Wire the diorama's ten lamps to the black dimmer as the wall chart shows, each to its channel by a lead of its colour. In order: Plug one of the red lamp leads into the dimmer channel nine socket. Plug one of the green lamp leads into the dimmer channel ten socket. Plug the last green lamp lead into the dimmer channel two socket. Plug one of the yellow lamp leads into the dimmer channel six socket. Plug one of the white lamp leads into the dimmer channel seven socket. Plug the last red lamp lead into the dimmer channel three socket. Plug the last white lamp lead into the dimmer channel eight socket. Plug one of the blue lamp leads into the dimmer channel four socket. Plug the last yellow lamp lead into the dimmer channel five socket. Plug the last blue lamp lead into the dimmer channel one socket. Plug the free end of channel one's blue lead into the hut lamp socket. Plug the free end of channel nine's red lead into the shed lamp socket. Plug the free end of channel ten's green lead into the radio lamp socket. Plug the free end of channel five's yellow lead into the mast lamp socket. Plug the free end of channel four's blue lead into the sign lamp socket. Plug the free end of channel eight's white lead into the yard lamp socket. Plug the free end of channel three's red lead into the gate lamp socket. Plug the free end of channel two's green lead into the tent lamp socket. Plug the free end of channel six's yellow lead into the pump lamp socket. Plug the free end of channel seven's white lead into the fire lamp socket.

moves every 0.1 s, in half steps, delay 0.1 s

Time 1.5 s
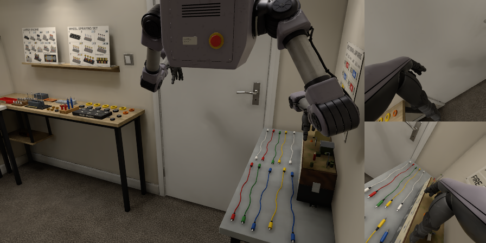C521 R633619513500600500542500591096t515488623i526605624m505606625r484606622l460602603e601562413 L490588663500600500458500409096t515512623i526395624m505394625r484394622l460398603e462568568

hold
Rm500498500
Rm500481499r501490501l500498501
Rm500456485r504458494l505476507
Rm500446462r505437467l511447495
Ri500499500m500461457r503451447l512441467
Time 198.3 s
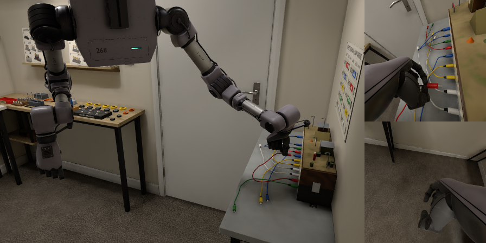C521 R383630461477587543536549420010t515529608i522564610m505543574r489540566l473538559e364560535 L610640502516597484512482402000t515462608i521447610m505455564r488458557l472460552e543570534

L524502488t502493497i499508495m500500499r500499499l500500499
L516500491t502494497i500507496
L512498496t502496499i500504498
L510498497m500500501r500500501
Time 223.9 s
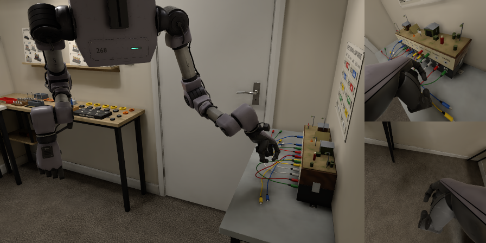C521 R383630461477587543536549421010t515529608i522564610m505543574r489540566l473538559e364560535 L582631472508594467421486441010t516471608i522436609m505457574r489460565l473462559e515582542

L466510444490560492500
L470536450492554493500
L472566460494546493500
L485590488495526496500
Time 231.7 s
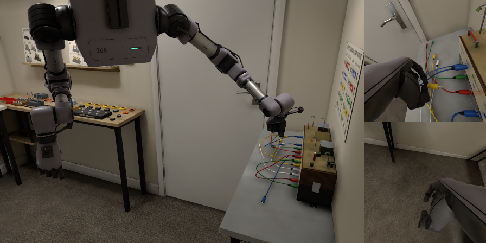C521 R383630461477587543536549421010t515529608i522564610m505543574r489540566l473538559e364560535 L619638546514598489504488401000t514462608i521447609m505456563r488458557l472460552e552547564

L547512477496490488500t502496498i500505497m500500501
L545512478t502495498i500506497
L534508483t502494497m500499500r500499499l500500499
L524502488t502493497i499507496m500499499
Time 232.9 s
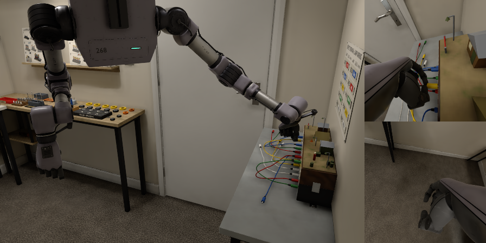C521 R383630461477587543536549421010t515529608i522564610m505543574r489540566l473538559e364560535 L634640539520597487509485401000t514461608i521447610m505456564r488458557l472460552e553559544

Lt502493497i499509495
Lt503492496i499509494
Lt503491495i499510493
L509498493
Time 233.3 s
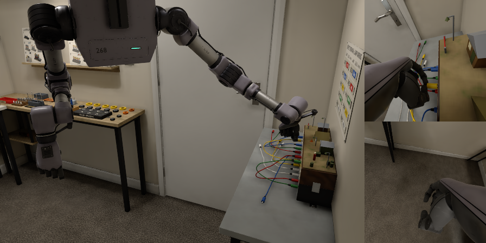C521 R383630461477587543536549421010t515529608i522564610m505543574r489540566l473538559e364560535 L634640539520597488509485401000t514461608i521447610m505456563r488457556l472460551e553559544

L512498492
L515496489
L517494489
L517492489
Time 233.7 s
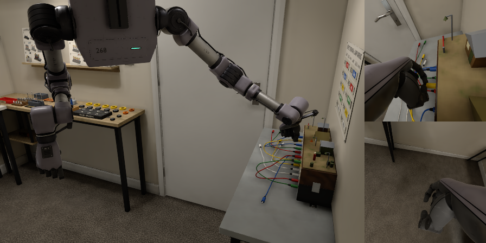C521 R382630462477587543536549421010t515529608i522564610m505543574r489540566l473538559e364560535 L634641539520597488509486401000t513459607i521446610m505456563r488457556l472460551e554559540

L516492487
L516490487
L516490487
hold
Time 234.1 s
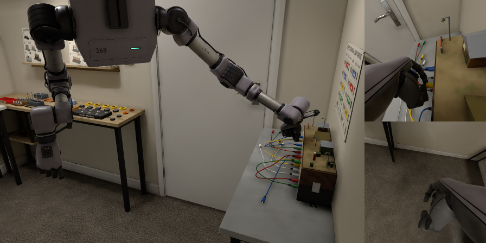C521 R383630462477587543536549421010t515529608i522564610m505543574r489540566l473538559e364560535 L636640538520597488509486401000t513459607i521446610m505456563r488457556l472460551e554559539

L512492492
L512490492
hold
hold
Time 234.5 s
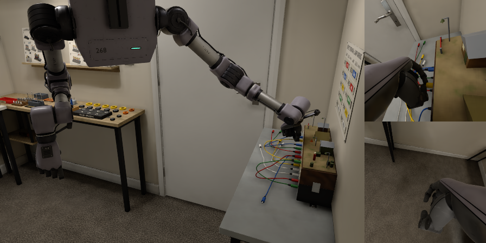C521 R382630462477587543536549421010t515529608i522564610m505543574r489540566l473538559e364560535 L635640538520597488509486401000t513459607i521446611m505456563r488457556l472460551e554559539

L512492492
hold
Lt504493497m500499500
L504496495t504498498i500506495m500500502r500501502l500501502
L496500499500500500500t503506501i500497498m500501507r500503506l500501504
L496500500499500502500t503511502i501491499m500500508r500502506l501503506
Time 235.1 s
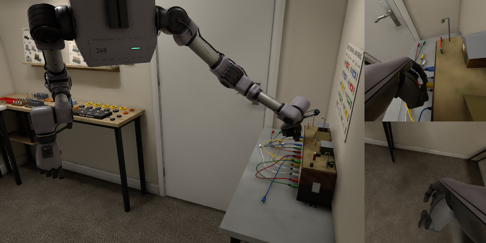C521 R383630461477587543536549421010t515529608i522564610m505543574r489540566l473538559e364560535 L635640538520597488509486401000t513460607i522445610m505455564r488458557l472460552e554559540

L497496501t502512502i501490500m500500506r500501506l501502506
L488478510500504500500t501509501m500500505r500501505
L473462515501508498500t500503500l500500502
L452464514501520498500i500500501
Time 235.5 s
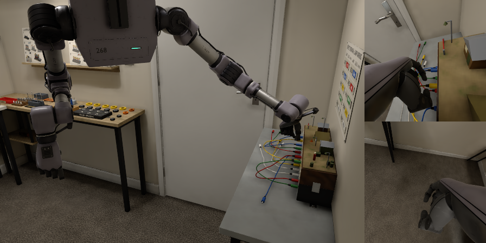C521 R383630461477587543536549421010t515529608i522564610m505543574r489540566l473538559e364560535 L632636540521597487506486401011t516472609i522435609m505456574r489460566l473463559e554555552

L433474507498530499500i500501500
L418482490497538501500
L417488447496548499500
L422496406493554497500
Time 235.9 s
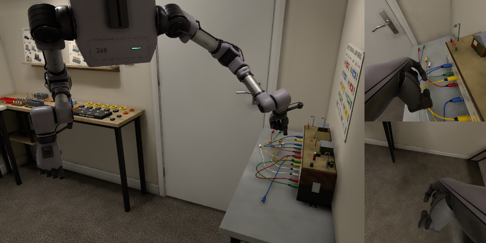C521 R383630462478587543536549421010t515529608i522564610m505543574r489540566l473538559e364560535 L619631538519597483483486402011t516472609i522436609m505456574r489460566l473463559e555540568

L429500388493554495500
L436500382494554493500
L438502376492554493500
L439502379493554491500
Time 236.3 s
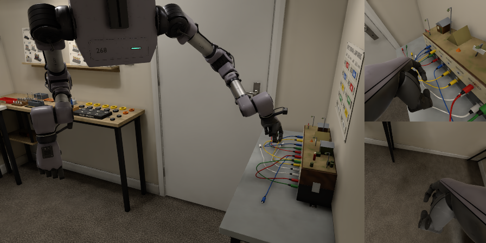C521 R383630461477587543536549420010t515529608i522564610m505543574r489540566l473538559e364560535 L604631514514595472446483417010t516472609i522436609m505456574r489460566l473463559e547547572

L439500379493556491500
L439500379493554491500
L442500382495552492500
L441502379495554492500
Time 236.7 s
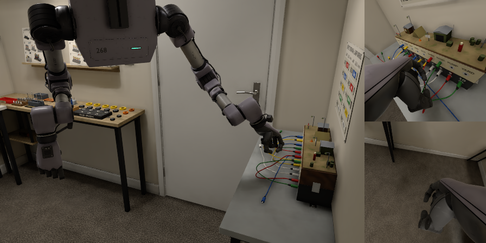C521 R383630461477587543536549420010t515529608i522564610m505543574r489540566l473538559e364560535 L589631484505593464415485450010t516472609i522436609m505456574r489460566l473463559e525571561

L442506382493554491500
L446520390492550493500
L455548410494540493500
L471576442495528496500
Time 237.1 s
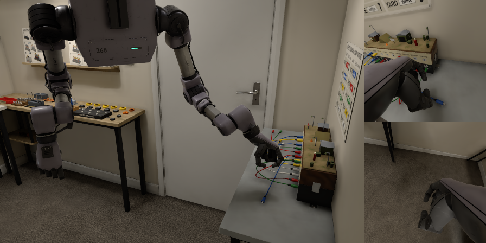C521 R383630461477587543536549420010t515529608i522564610m505543574r489540566l473538559e364560535 L579634463497592460402489481010t516472609i522436609m505456574r489460566l473463559e514580550

L487596489
L504592529498504499500
L511564551
L512534554
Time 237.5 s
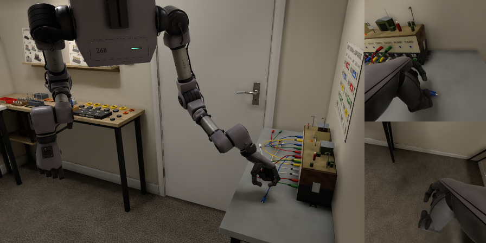C521 R383630461477587543536549420010t515529608i522564610m505543574r489540566l473538559e364560535 L577652462494591459401490491010t516472609i522436609m505456574r489460566l473463559e508584542

L509510533
hold
hold
hold
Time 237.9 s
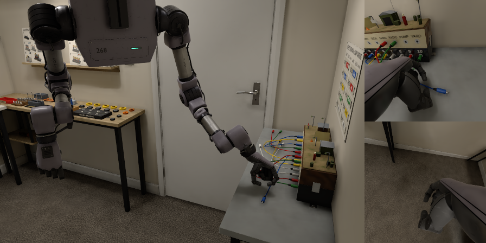C521 R383630461477587543536549421010t515529608i522564610m505543574r489540566l473538559e364560535 L578654467495591459401490491010t516472609i522436609m505456574r489460566l473463559e509582547

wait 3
L501502503
hold
L500500500
hold
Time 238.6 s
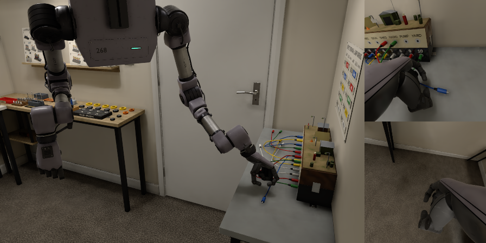C521 R383630461477587543536549421010t515529608i522564610m505543574r489540566l473538559e364560535 L578655468495591459401490490010t516472609i522436609m505456574r489460566l473463559e509582547

hold
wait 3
L499512491500512500500
L501526481502526501500
L501534475502534501500
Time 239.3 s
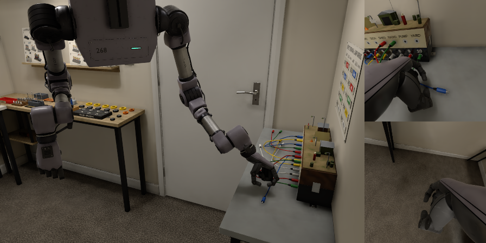C521 R383630461477587543536549421010t515529608i522564610m505543574r489540566l473538559e364560535 L578656467493591459401490494010t516472609i522436609m505456574r489460566l473463559e510582547

L501536475500534500500
L499536485500524500500
L498530493
L499518497500504500500
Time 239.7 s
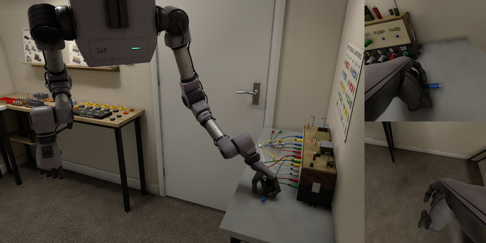C521 R383630461477587543536549420010t515529608i522564610m505543574r489540566l473538559e364560535 L578664462484591463402489517010t516472609i522436609m505456574r489460566l473463559e512583540

hold
Li500499501
Lt499499500
hold
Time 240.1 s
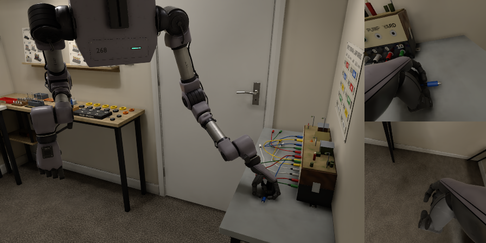C521 R383630461477587543536549420010t515529608i522564610m505543574r489540566l473538559e364560535 L578665462484591463402490518010t516472608i522437609m505456574r489460566l473463559e512583539

Li500498501
Lt500498500i500500501
L497506501t500495500i500504501
L497508501
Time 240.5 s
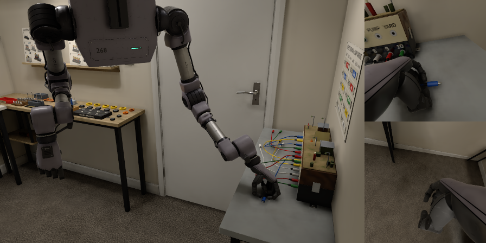C521 R383630461477587543536549420010t515529608i522564610m505543574r489540566l473538559e364560535 L578665462484591463402490518009t516471608i522437609m505456574r489460566l473463559e512583539

Li500504500
Lt500498500i500504500
Li500504501
L497508503t500498501i500504501
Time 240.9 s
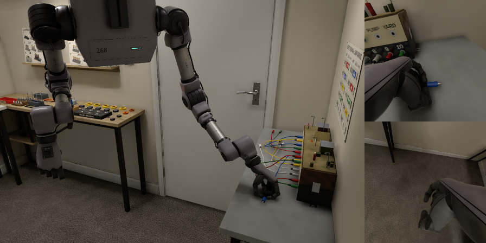C521 R383630461477587543536549420010t515529608i522564610m505543574r489540566l473538559e364560535 L578665462484591463402490518002t516466608i522442609m505456574r489460566l473463559e512583539

Lt499497501i499504501
Lt499497501i499504501
Lt499501500i500500501
Lt500496499i500504498m500500499r500499499
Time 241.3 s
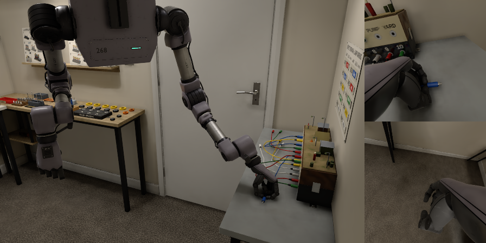C521 R383630461477587543536549420010t515529608i522564610m505543574r489540566l473538559e364560535 L578665462484591462402490518000t516465608i521446610m505456574r489460566l473463559e513583539

Lt500492497i499507496m500500497r500500497l500500498
Lt500490496i499509495
L493506506502498501500t501490496m500500497r500500497l500500497
L488492519502490501500m500500497r500500497
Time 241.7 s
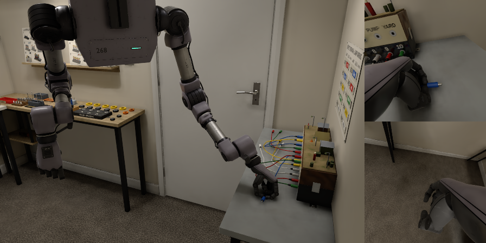C521 R383630461477587543536549420010t515529608i522564610m505543574r489540566l473538559e364560535 L578665462484591463402490518000t515463607i521448609m505456571r489460563l473463557e512583539

L481476538500480500500m500500497r500500497l500500498
L473466567500464500500t502494498i500507496m500500497r500500497l500500498
L460464594500448500500t502493497i500508495m500500497r500499497l500500498
L448470604500440500500t502492497m500500497r500499497l500499498
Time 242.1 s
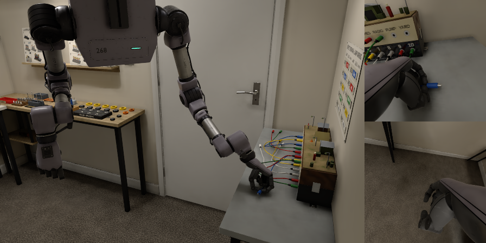C521 R383630461477587543536549421010t515529608i522564610m505543574r489540566l473538559e364560535 L574660472491592461401490498000t515462607i521448609m505456567r489460559l473463555e506581553

L446472604500436500500m500500497l500499498
L463462593501436503500i499508495m500500497r500499498
L489446581502436505500
L530424569505438510500m500499499r500498499l500499499
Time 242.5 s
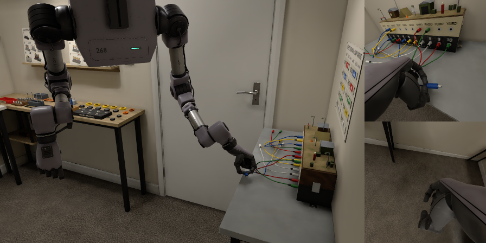C521 R383630461477587543536549421010t515529608i522564610m505543574r489540566l473538559e364560535 L565654491507592461409489459000t515462607i521448609m505456564r488459557l473462552e497577563

L562412558506442517500
L585418553507442520500
L589442553509442522500
L593466552510440523500i499509495l500499499
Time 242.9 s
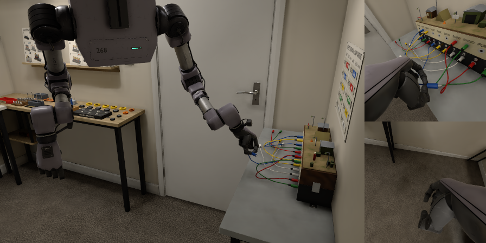C521 R383630461478587543536549421010t515529608i522564610m505543574r489540566l473538559e364560535 L576638505513594468437483424000t515462607i521448609m505455563r488457556l472461552e515569571

L594484551511440521500
L588500540507442520500
L583508529505444515500
L560516510503454508500
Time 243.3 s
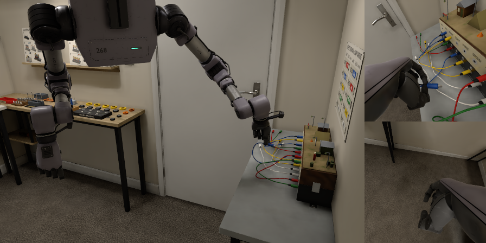C521 R383630461478587543536549420010t515529608i522564610m505543574r489540566l473538559e364560535 L598634516509597479484481403000t515462607i521448610m505455563r488457556l472460551e545556564

L539520493503468503500
L518514492501482503500
hold
L502500501i499508495
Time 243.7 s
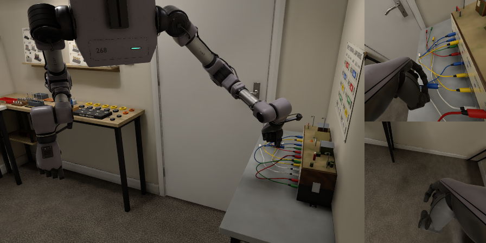C521 R383630461477587543536549420010t515529608i522564610m505543574r489540566l473538559e364560535 L605637516510598482504482402000t515462607i521448610m505455563r488457556l472460551e546561555

Lt502495499i500505497m500500499
L500500500501500498500t502496499i500504498m500501500
Lm500500501r500500501l500500501
Lt501496498
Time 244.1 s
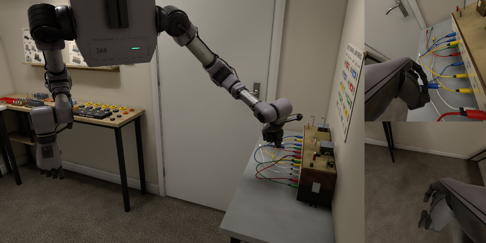C521 R383630461477587543536549420010t515529608i522564610m505543574r489540566l473538559e364560535 L605637516511598483505482402000t515463608i521448610m505455563r488457556l472460551e546561555

Li500505497m500500501r500501501
hold
hold
L521508489498500499500
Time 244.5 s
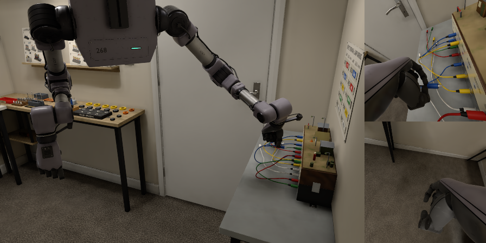C521 R383630461477587543536549420010t515529608i522564610m505543574r489540566l473538559e364560535 L605637516511598483505482402000t515463608i521448610m505455564r488458557l472460552e546561555

L543514478497500497500
L549514473t502495498
L545512478t502494498i500506496
L536508484t502493497i500507495m500500499r500499499
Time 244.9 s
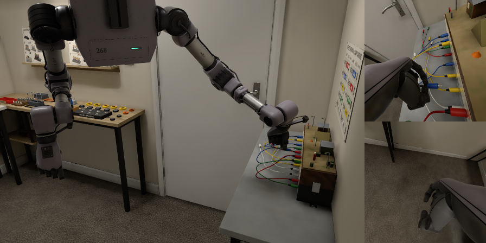C521 R383630461477587543536549420010t515529608i522564610m505543574r489540566l473538559e364560535 L612639513512598481504481402000t515463608i521448610m505455564r488458557l472460552e546564547

L526502488t502492497i500508495
L515500493t502494497l500500499
L511500493t502496498i500505497
L510500495
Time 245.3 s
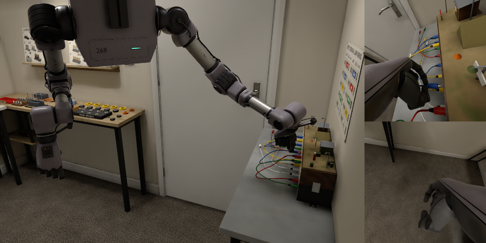C521 R383630461477587543536549420010t515529608i522564610m505543574r489540566l473538559e364560535 L618640510512598482504481402000t515462608i521448610m505456563r488457556l472460551e547566537

L510498495m500500501r500501501l500500501
L510498495t501496498
L511496493t501495498
Lt502494498i500507496
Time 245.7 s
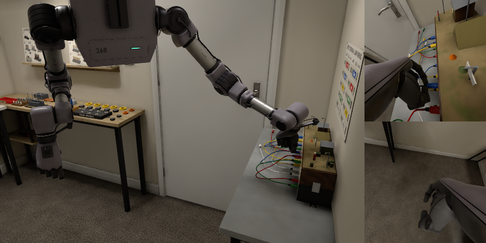C521 R383630461477587543536549421010t515529608i522564610m505543574r489540566l473538559e364560535 L620640509512598482504481402000t514462608i521448610m505456564r488458557l472460552e548566535

Li499508495m500500499r500499499l500500499
Lt503493497
Lt503492496i499510494
L506498496i499511493
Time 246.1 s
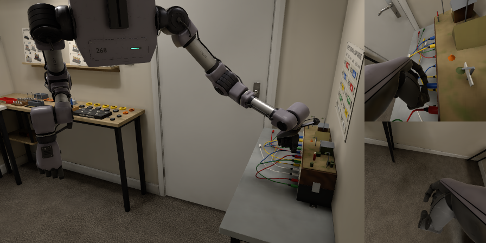C521 R383630461477587543536549421010t515529608i522564610m505543574r489540566l473538559e364560535 L620640509512598482504481402000t514461608i521447611m505456563r488457556l472460551e548566535

L509498493
L512498490t503492496
L515496489
L515494489
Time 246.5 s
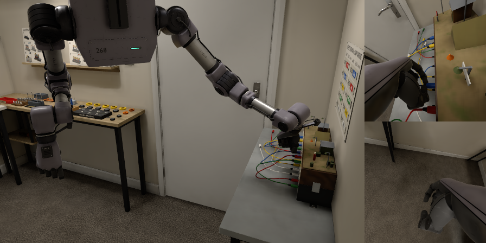C521 R383630462477587543536549421010t515529608i522564610m505543574r489540566l473538559e364560535 L620641509512598482505481402000t513461607i521447611m505456563r488457556l472460551e548566533

L516492487
L518492487499502497500
L517492489
L512492490
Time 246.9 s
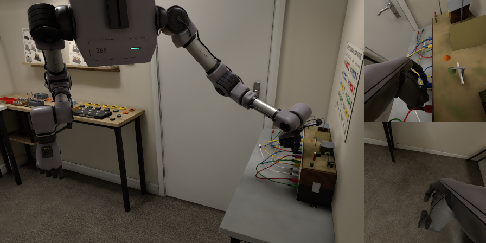C521 R382630462477587543536549421010t515529608i522564610m505543574r489540566l473538559e364560535 L622641508512598482504481402000t513460607i521447611m505456563r488457556l472460551e549566531

hold
L512490490
hold
L514490490
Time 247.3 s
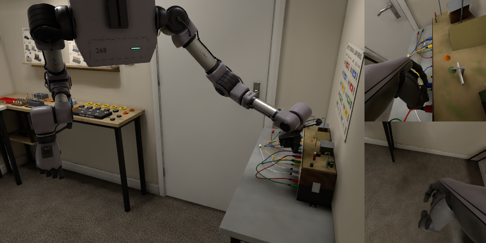C521 R382630462477587543536549421010t515529608i522564610m505543574r489540566l473538559e364560535 L622640508512598482504481402000t513460607i521447611m505456563r488457556l472460551e549566531

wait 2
L504496495500502500500t502496499i500506497
L498500499t501500500i500501500
L497502501500500500500t500501500i500499500
L496498500
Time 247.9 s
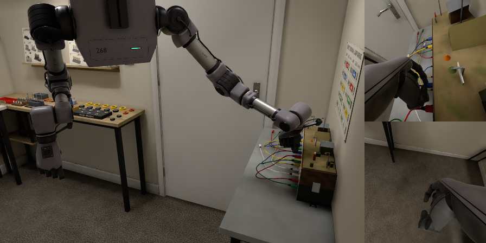C521 R383630461477587543536549421010t515529608i522564610m505543574r489540566l473538559e364560535 L621640508512598482504481402000t513461608i521447611m505456563r488457556l472460551e549566532

L485480507499502502500t500501499i500499499
L468462516499508502500i500499500
L440458533500520500500t500505500i501495499m500500501r500501501l500500501
L418466537500534500500t501509501i501491499m500501505r500502505l500501504
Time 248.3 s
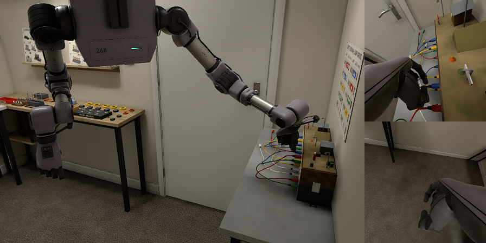C521 R383630461477587543536549421010t515529608i522564610m505543574r489540566l473538559e364560535 L618636510511598482502481402000t513462607i522445611m505456563r488457556l472460551e549564541

L427480511499548508500t502509501i501492499m500500506r500501505l501502505
L455490472497558514500t502505501m500500506r500501505l501502506
L468494454499562515500m500500506r500501505
L465496457499566513500r500501504l500500503
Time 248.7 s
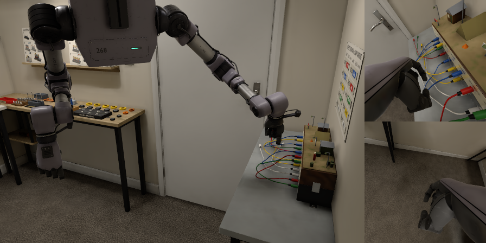C521 R383630461477587543536549421010t515529608i522564610m505543574r489540566l473538559e364560535 L604631511501598479471480407010t515471608i522436610m505456569r488459561l473462556e548555561

L456498458499572513500m500500503r500501503
L450498458501578513500l500500501
L443498459504578512500
L438498466505578510500
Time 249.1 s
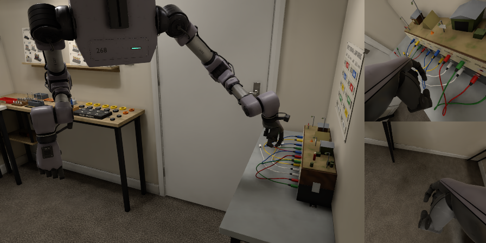C521 R383630461477587543536549421010t515529608i522564610m505543574r489540566l473538559e364560535 L593630501480597486425476439011t515472608i522436610m505456574r489460566l473462559e543559563

L433500475505578510500
L431500478505574510500
L427502485505574508500
L423502490503572508500
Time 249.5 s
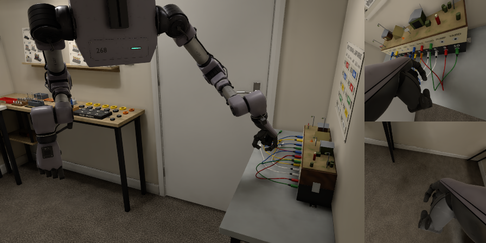C521 R383630461477587543536549421010t515529608i522564610m505543574r489540566l473538559e364560535 L580630497470595503406471481011t515472608i522436610m505456574r489460566l473462559e537561566

L420504497503570508500
L418504503506568507500
L413504510506566507500
L406504516503564508500
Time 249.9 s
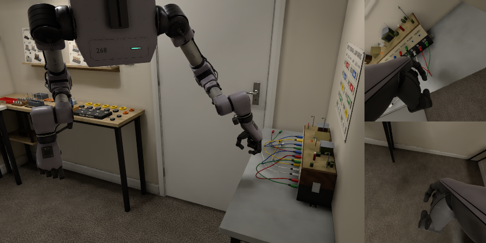C521 R383630461477587543536549421010t515529608i522564610m505543574r489540566l473538559e364560535 L560630497474593524413466535011t515472608i522436610m505456574r489460566l473462559e521566572

L405504524503560508500
L399504530503556508500
L393504541505552510500
L390502548504546512500
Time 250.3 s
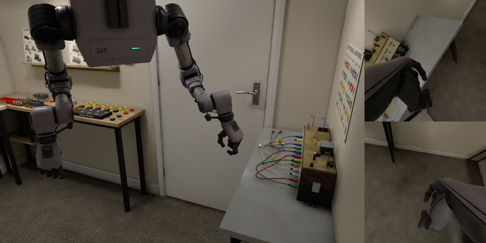C521 R383630461477587543536549421010t515529608i522564610m505543574r489540566l473538559e364560535 L539631503482591537438461568011t515472608i522436610m505456574r489460566l473462559e500567578

L388498552503538514500
L395498552505530515500
L417498544504520512500
L439496532503512510500
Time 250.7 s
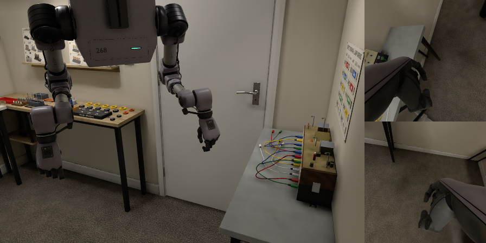C521 R383630461477587543536549421010t515529608i522564610m505543574r489540566l473538559e364560535 L519631513485589543459454579011t515472608i522436610m505456574r489460566l473462559e479563582

L470498517502506507500
L492500505
hold
hold
